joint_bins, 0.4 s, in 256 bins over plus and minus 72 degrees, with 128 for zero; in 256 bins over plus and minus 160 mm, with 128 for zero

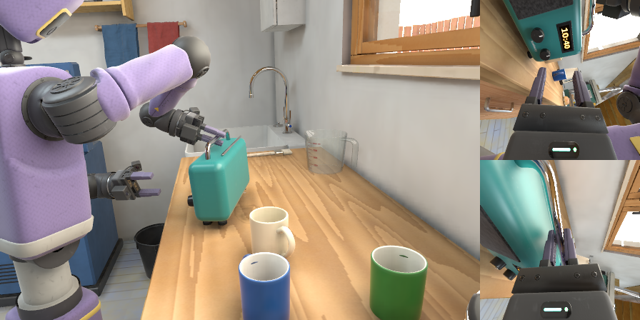R joints 117 21 -131 114 -113 114 66, 378 -208 190, 37 -85 -37, 8 -37 92, 12. L joints 12 33 -54 114 125 -19 150, 255 -80 94, 24 -97 7, -36 -2 93, 42. Torso joints 409. Camera -326 -670 372, 83 48 -28, 49 -87 -6

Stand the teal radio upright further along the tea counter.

129 127 125 127 129 125 130 89 142 115 109 112 136 140 143 157 127
